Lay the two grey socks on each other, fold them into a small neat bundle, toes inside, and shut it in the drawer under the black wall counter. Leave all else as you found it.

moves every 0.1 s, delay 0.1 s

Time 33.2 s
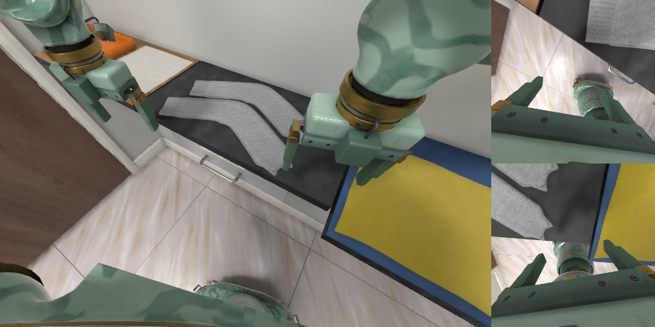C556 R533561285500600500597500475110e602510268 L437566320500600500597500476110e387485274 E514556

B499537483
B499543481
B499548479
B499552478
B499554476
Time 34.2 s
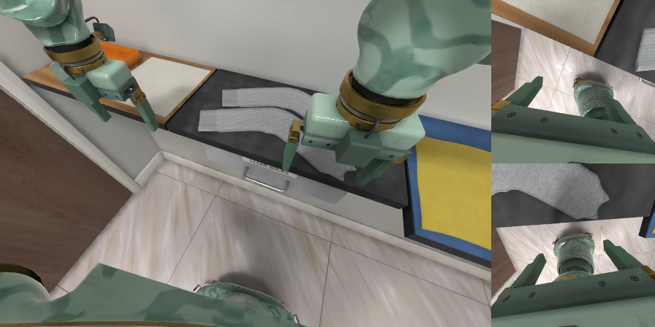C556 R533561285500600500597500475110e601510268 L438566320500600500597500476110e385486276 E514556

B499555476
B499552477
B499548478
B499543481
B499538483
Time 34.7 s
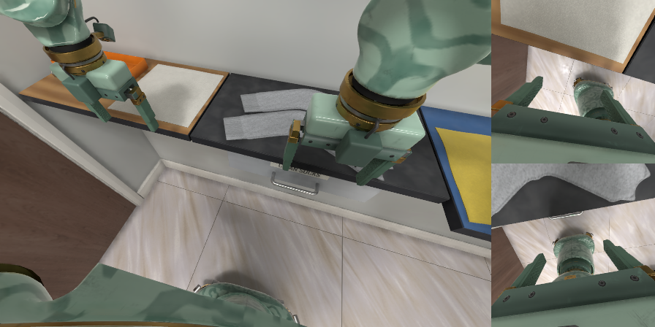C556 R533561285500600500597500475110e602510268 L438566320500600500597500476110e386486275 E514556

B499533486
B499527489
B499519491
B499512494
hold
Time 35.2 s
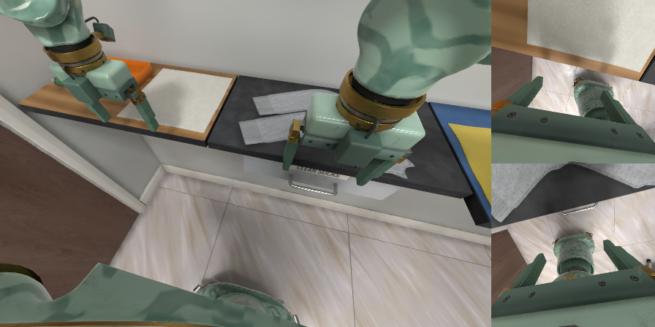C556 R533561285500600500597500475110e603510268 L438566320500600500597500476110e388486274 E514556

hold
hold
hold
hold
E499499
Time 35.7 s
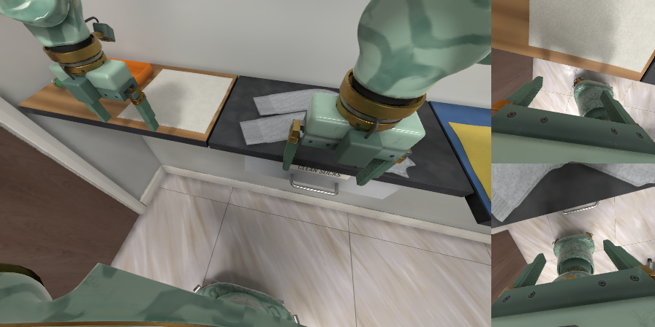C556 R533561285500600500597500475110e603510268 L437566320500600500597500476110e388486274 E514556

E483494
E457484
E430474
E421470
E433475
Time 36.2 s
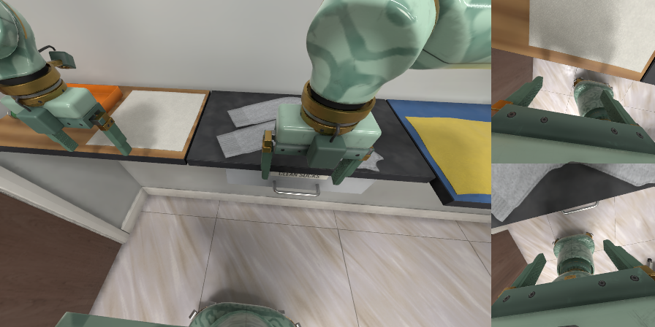C551 R519562290500600500600500499110e591512290 L418568301500600500600500500110e380487244 E500551

hold
hold
hold
hold
hold
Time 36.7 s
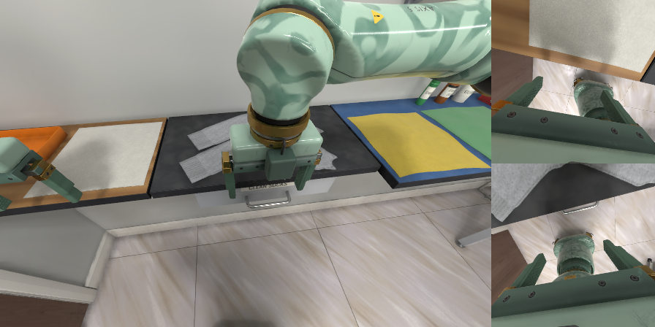C548 R510564291500600500599500513110e581513301 L408569288500600500599500514110e379489226 E492548

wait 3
L499499499501498499500
L496498499501496498500
L493497498502493498500
L491496497503490496500
L489496496503487494500
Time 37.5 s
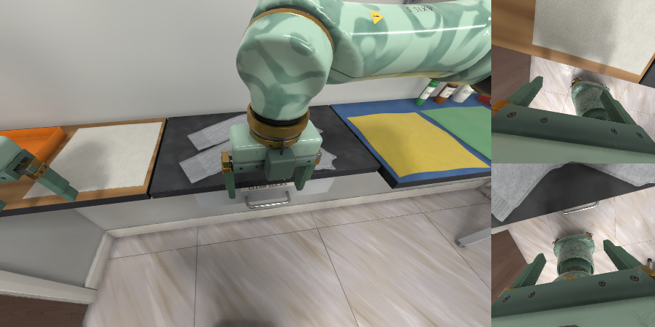C548 R510564291500600500599500513110e581513301 L406569287503600503597497522110e377491221 E492548

L488496496503485493500e489515479
L489497496504483491500e487520477
L491499497504482489500e486524476
L494500498504481487500e487528478
L498503499503481485500e487533480
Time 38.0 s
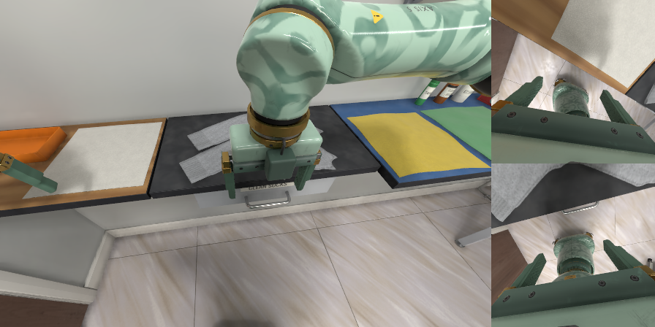C548 R510564291500600500599500513110e581513302 L400567286518597513584478550110e370503209 E492548

L503504502502482483500e487537484
L509505505501484481500e488540490
L516505508500486480500e489544496
L523504512499488480500e491545504
L530502515497491480500e493543515
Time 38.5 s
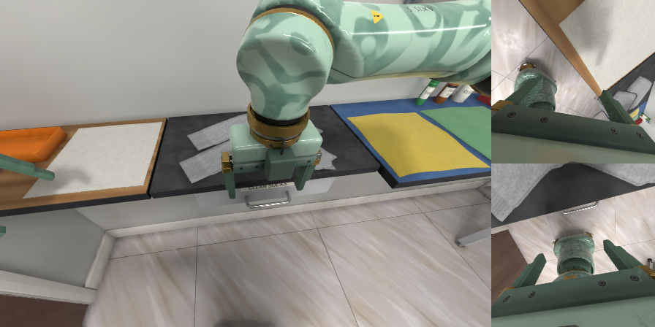C548 R510564291500600500599500513110e581513302 L405570289545586525551452572110e364526205 E492548

L537499517496495481500e495540523
L543496518495498482500e498535529
L547493518494500484500e502528538
L550489516494503488500e504519541
L552487513493505491500e507512545
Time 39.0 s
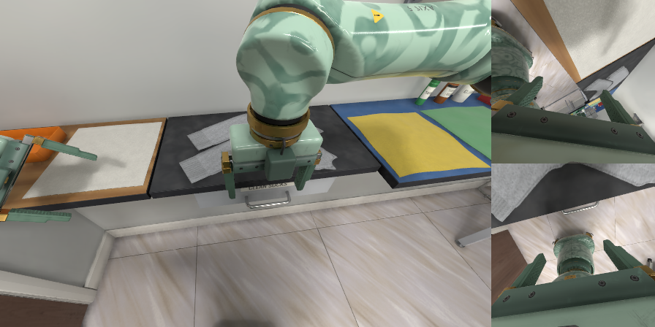C548 R510564291500600500599500513110e581513301 L427568298570569520529447580110e364543223 E492548

L551485510492506494500e510505547
L549485507493506497500e512497545
L546487503493506500500e514490543
L542488500494506503500e515485539
L537489498495505505500e516480535
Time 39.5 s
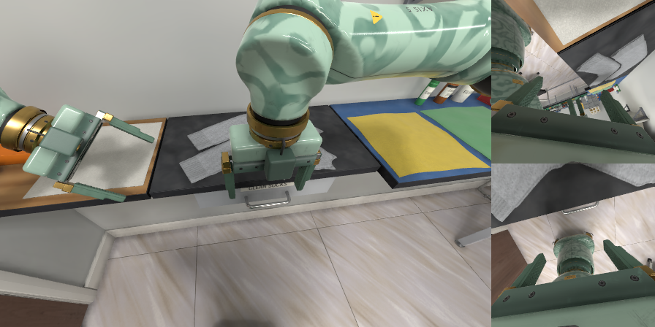C548 R510564291500600500599500513110e581513301 L454561302575566501536458583110e371540248 E492548

L532491496495504507500e516478530
L526494496496504508500e516478526
L521496496497503508500e515478521
L517497496497501507500e513479516
L513497497498501506500e511482512
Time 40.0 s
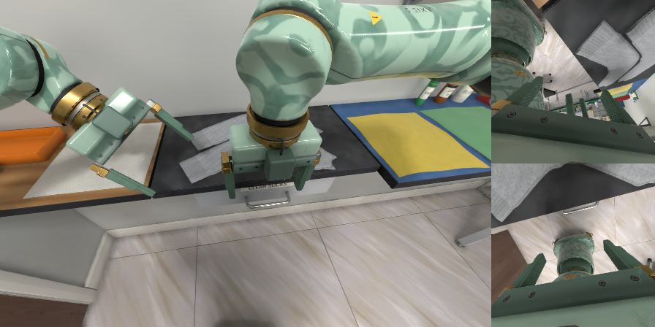C548 R510564291500600500599500513110e581513301 L469558300565576490547471583110e380528261 E492548

L509498497499501505500e509487509
L506499498500500504500e506490505
L503499498500500503500
L501499499
hold
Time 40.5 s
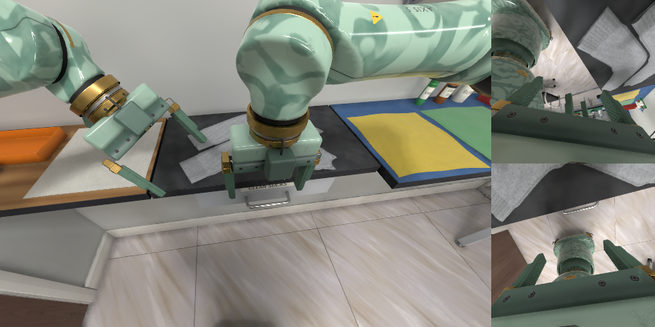C548 R510564291500600500599500513110e581513302 L473557299558581488550476583110e383523264 E492548

hold
hold
L500499499
hold
L500499499
hold
L500499499
L500499499
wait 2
R504500506500501500496 L500501504501501501496
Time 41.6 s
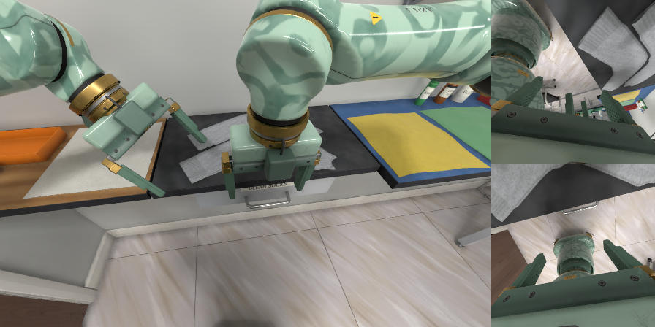C548 R510564291500600500599500513110e581513302 L473557299558581488550476583110e383523264 E492548

R510500514500503500486 L499502509501502503486
R517501523500506500500 L499503516502503507500
R522501531500508501488 L498504522504504509488
R526501539500509501500 L497506526505505510500
R529501544501510500487 L496506530505506512487
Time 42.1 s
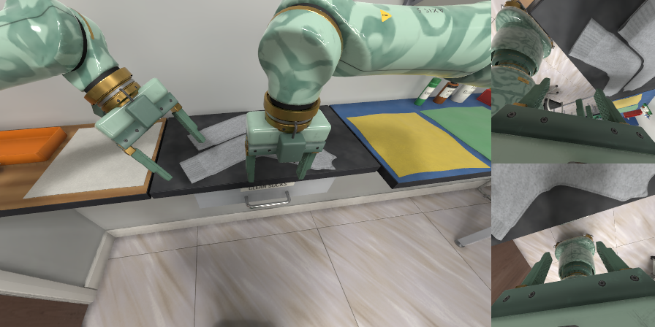C548 R518564303499600500600501503084e592515298 L472559307549587489557478579084e390521271 E492548

R531501545501510500500 L496506532505506513500
R531501545501511500487 L496506532506506513487
R531502546501511500500 L496506532506506512500
R531502546501510500488 L496506531506506512488
R531501546500511500500 L496506532506507513500
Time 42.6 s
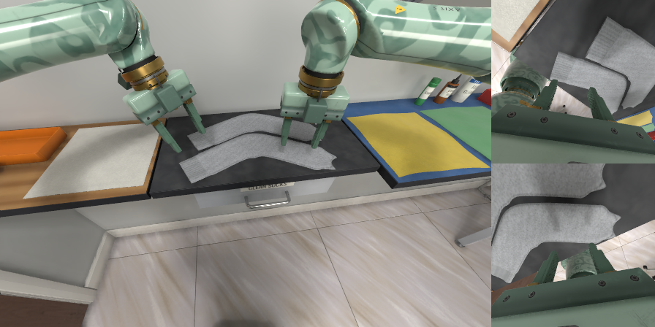C548 R535565328498600500599502483047e600516294 L470563325527596493570485570047e405517280 E492548

R530501544500511500490 L496505532506506513490
R527501541501509500500 L496504529505505511500
R523501535501508500496 L497503524505505509496
R517500526501506500500 L497503518504504507500
R511500517501504500500 L498502512503502505500
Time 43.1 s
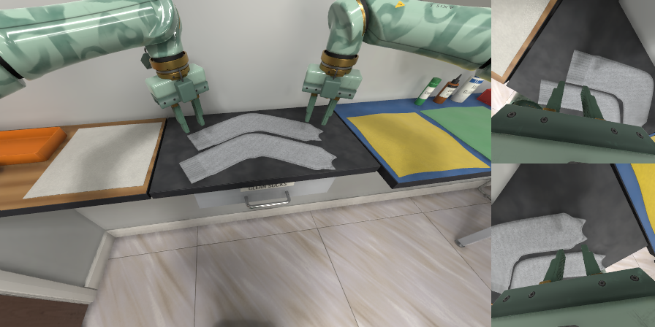C548 R550566350497600500594503466032e598517295 L468566341507600500579495561032e419517286 E492548

R505500509 L499501506502501503500
hold
hold
hold
hold
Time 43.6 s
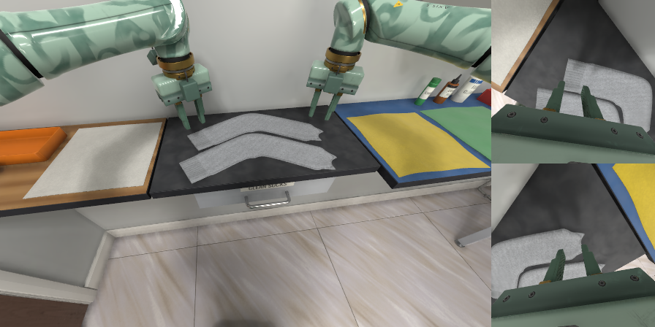C548 R552566354497600501593503464032e598517296 L468566343503600502580496560032e421517286 E492548

hold
R499498499
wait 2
R500499499
hold
L500499499
R500504498500501499497 L500504499499500500497
R498512497500502499497 L500513500499501501497
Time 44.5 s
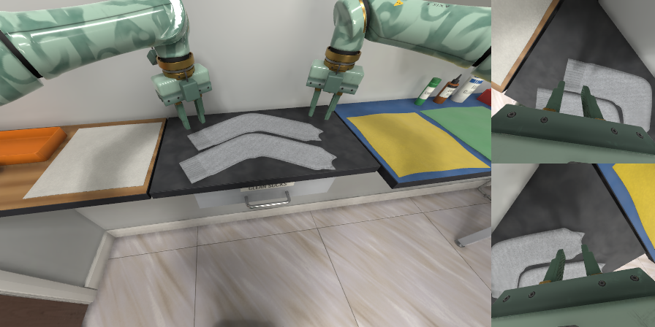C548 R552567354497600501593503463032e598517296 L468567343503600502580497560029e421517287 E492548

R497520497500502498500 L500522500499501502500
R497525497499502498500 L500527500499501502500
R497525497 L500526500499501501500
R499522498 L500522499
R500514499 L501514499
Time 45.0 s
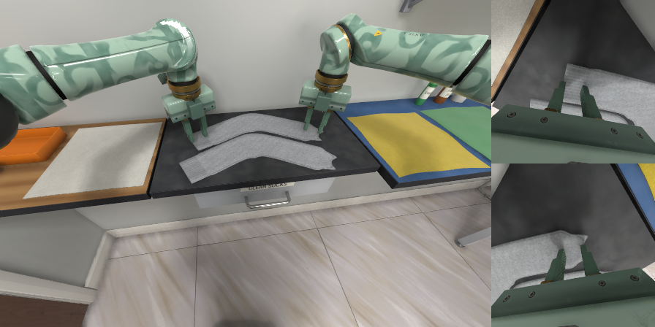C548 R551579352500600500592500461029e597523297 L468580344501600500581500558029e422524288 E492548

R498505500 L501505500
R497504500500500499490 L503505502500500500490
R496504501499500499500 L504505502
R497504501499500499491 L504505502500500500490
R496504501 L504505502
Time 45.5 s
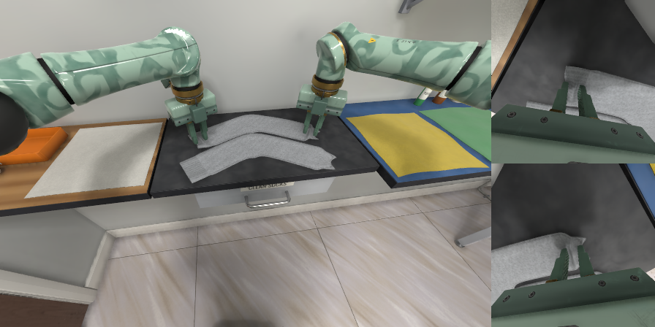C548 R549580353500600501592500461010e596524299 L469581345500600500581500558011e423525289 E492548

R497505501499500500495 L504505503499500500494
R496505502499500500495 L504505503499500499495
L503505502500500499495
hold
R498505501
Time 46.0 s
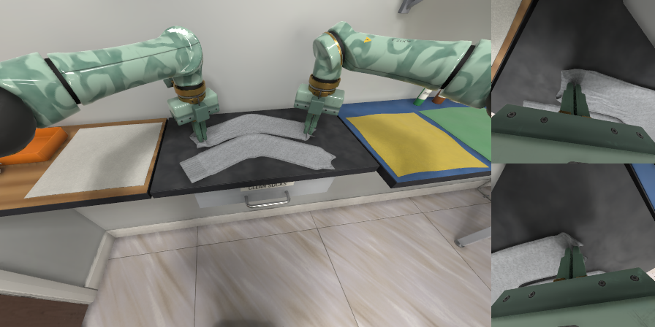C548 R548580354500600500592500460003e595524299 L470581346500600500581500558002e425525290 E492548

hold
hold
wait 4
R499497500500499501500 L502497501
R499487499 L502487500
R500473498501500501500 L500474497501500499500
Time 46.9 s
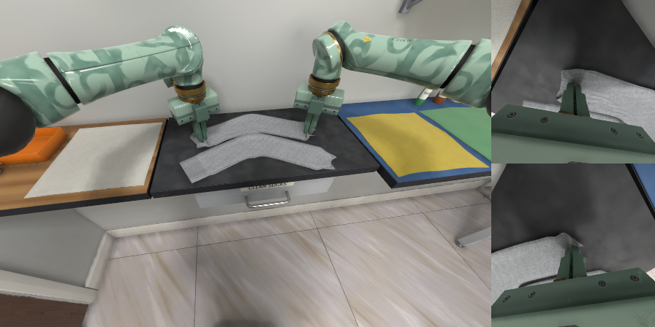C548 R548579353500600500592500461003e595522298 L471580345501600500581500558002e425524289 E492548

R500463494501500502500 L500463494
R500462489 L500462490501500499500
R501469485500500501500 L501470485501500498500
R501486478500500501500 L501487477
R501502471 L501503471
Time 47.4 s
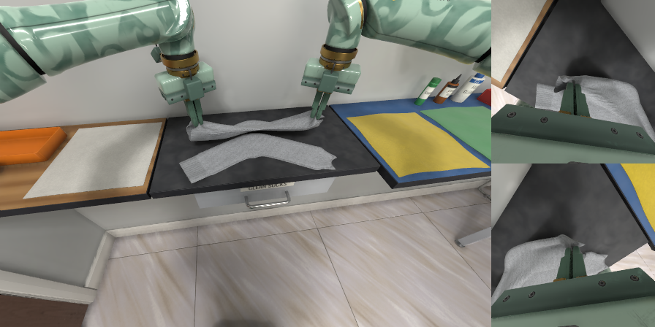C548 R548562348497600502592503461003e600515294 L471563340503600502581496558002e419514285 E492548

R502513471 L501512471
R502516474 L501516473
R501517477 L500517477
R500516478 L500517479
R500516479 L501517479
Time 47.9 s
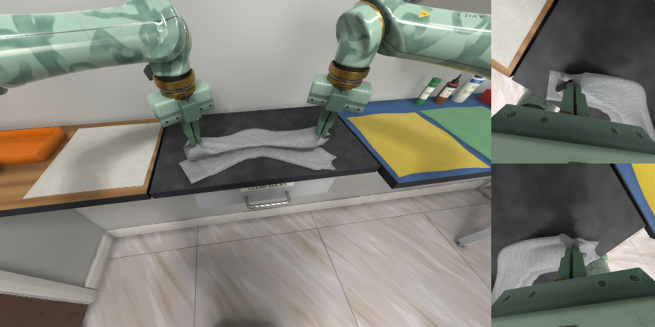C548 R549569334497600502592503461003e608519289 L471570325503600502581496558002e410516282 E492548

R501517480 L501517480
R501515482 L501515483
R501512486500500501512 L500512486500500500512
R502505492 L499506491
R503500496500500500522 L498500495500500500515
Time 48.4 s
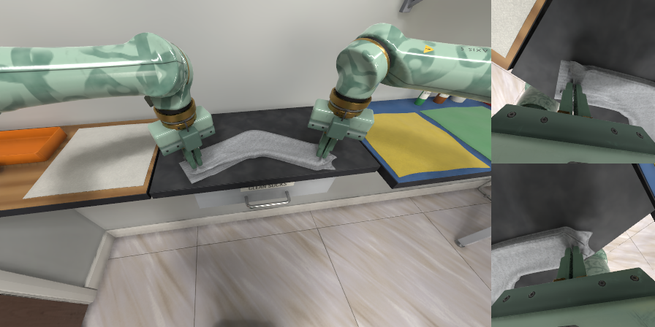C548 R549577325497600502592504461015e613523286 L471578316503600502581496558014e406518281 E492548

R503498498 L498497497
R503496498500500500511 L497496498500500500506
R503490498500500501500 L497490498
R502483499501500502512 L498483498500500500507
R502479499501500503500 L498479498
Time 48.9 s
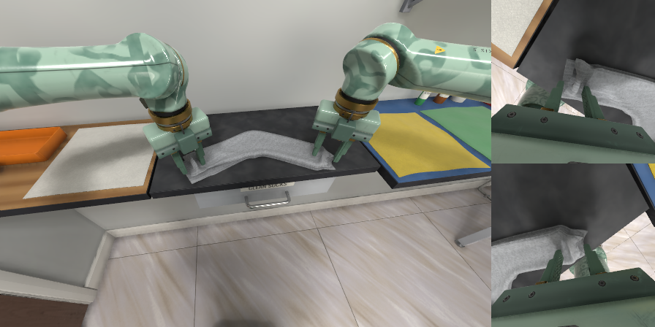C548 R551574324496600502592505461052e615522284 L470575315503600502581496559042e405515279 E492548

R501480499501500503500 L498480498
R501488499501500502500 L499488498
L499496499
hold
hold
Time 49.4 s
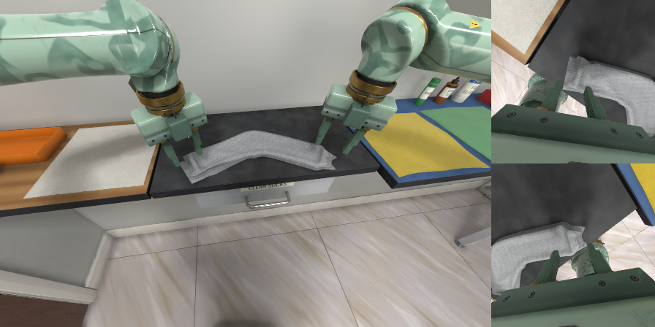C548 R551567323492600504592509461052e616521283 L469568315503600502581496559042e404512278 E492548

R500507501
R502516502
R502521503
R501521502
R501519500
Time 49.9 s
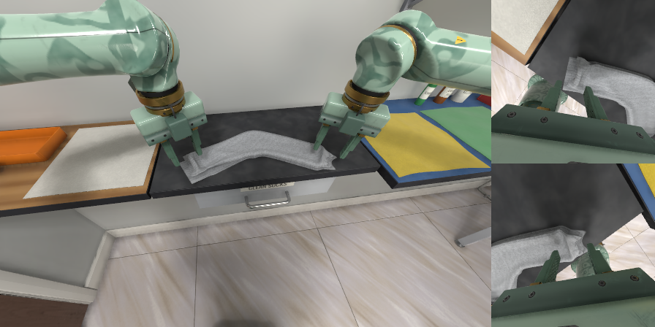C548 R552574325492600503592509461052e616524283 L469568315503600502581496559042e404512278 E492548

R500516499
R498509500500500501500
R495503502501500502488
R493503503
R491503503501500502482
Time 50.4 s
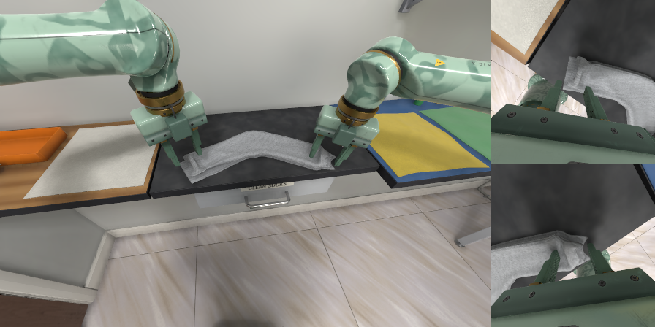C548 R551580326491600504592510461042e616526284 L469568315503600502581496559042e404512279 E492548

R490503503
R492503502501500502490
R492504503501500503490
R493503502500500503492
R495502502500500501491
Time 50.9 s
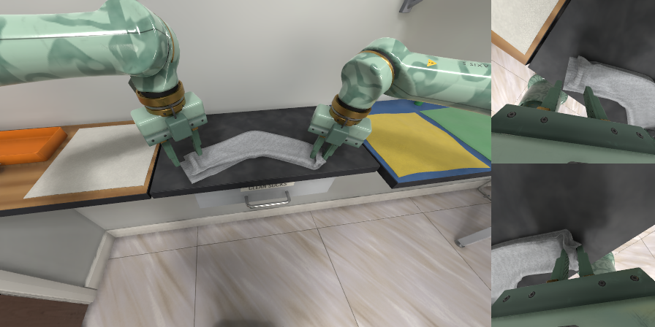C548 R547580327488599506591513462009e615527286 L469568315503600502581496559042e404512279 E492548

R498500501500500500500
R499500500500500500495
hold
hold
hold
R498493500500499500500 L500495500
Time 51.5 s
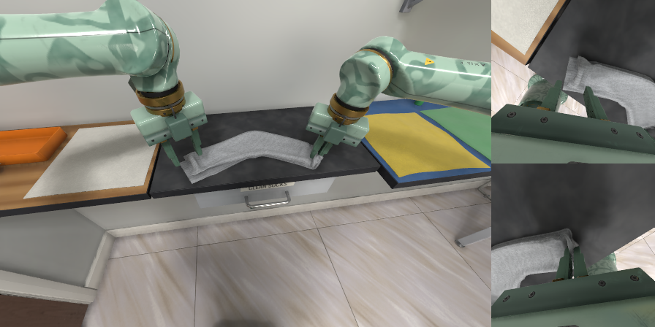C548 R546579327488599505591514461005e614527286 L469568315503600502581496559042e404512278 E492548

R494483500500498499500 L500489499
R489473500499497498500 L497483497500501500500
R485466499499495498500 L492479495499502500500
R478465500500492497500 L483479489499504500500
R473468500499489496500 L474483483500507501500
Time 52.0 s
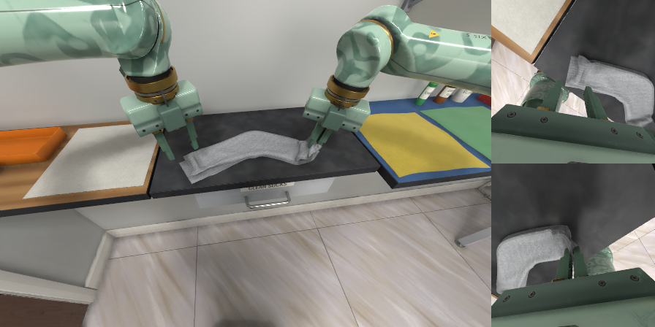C548 R541567327490599504594511467005e607518290 L466561313503600502582497557042e401507274 E492548

R469474500499488496500 L465487479499509501500
R467481500500487496500 L461491476499510501500
R466486500500485496500 L461493475499510501500
R464489500500484496500 L462493476499509502500e473507474
R464494500500484496500 L468494480499508502500e478507477
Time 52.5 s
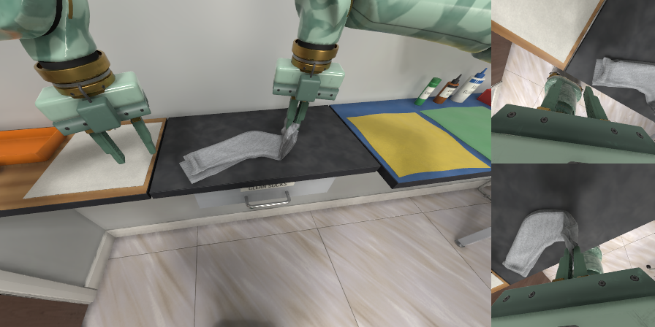C548 R523555328498600501600502492005e587509298 L447555301502600501591498542042e385508260 E492548

R463499500500484496500 L475496485499506501500
R464504499501484496500 L484498490499504501500
R465509499501483496500 L490498493
R466514500501483497500 L496499496499501500500
R466517500501484497500 L499500499
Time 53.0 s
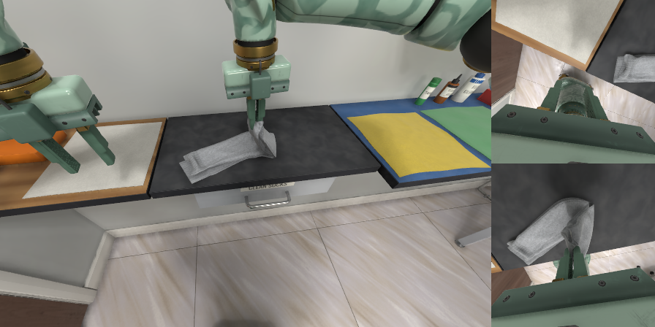C548 R503557328506600501597494523005e565506302 L437553295501600500594499534042e379509253 E492548

R470518500501485497500
R475519500502487497500
R480520500502490498500
R485521499501492498500
R490520499501494499500
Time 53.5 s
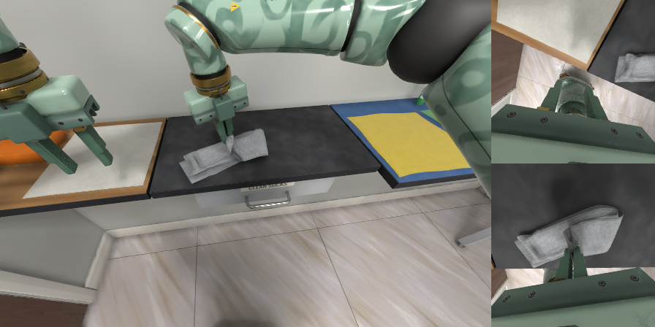C548 R488568328511599505588488545005e550511303 L436553295501600500594499533042e379509253 E492548

R492516500501495499510
hold
R499500499500499500513
R500497499
R500495500
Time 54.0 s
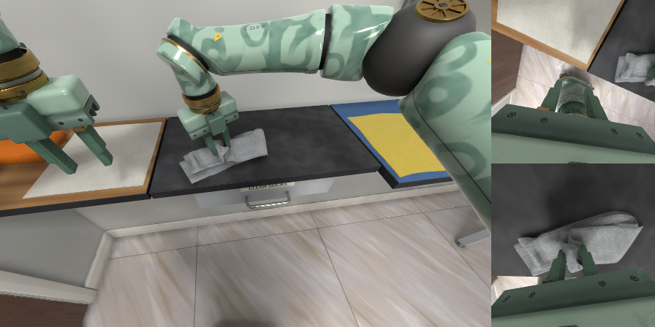C548 R485573328512599507585486551028e548513303 L437553295501600500594499533042e379509253 E492548

R500489500
R502483500500501500507
R507475502500502501500
R515471506499503503507e518490499
R528483512497506506500
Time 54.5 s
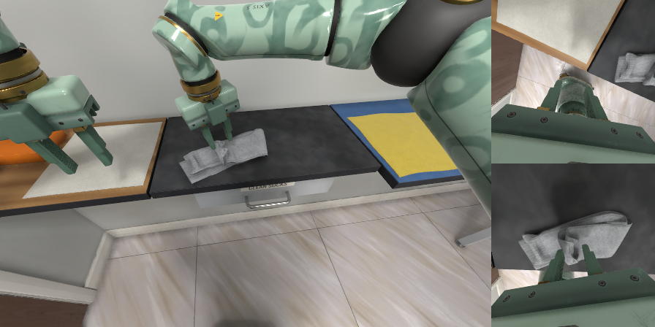C548 R487564329511599506586487549042e551508302 L437553295501600500594499533042e379509253 E492548

R539497517496509509506
R543504519495510510500
R540505517496510509500
R530504513497507507500
R521503508498504504500
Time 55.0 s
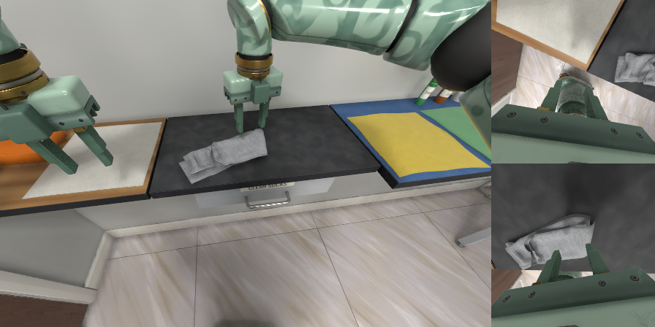C548 R508563338494600499594506534048e575514303 L436553295501600500594499533042e379509253 E492548

R511501504499502502500
R503500501499501500503
hold
hold
hold
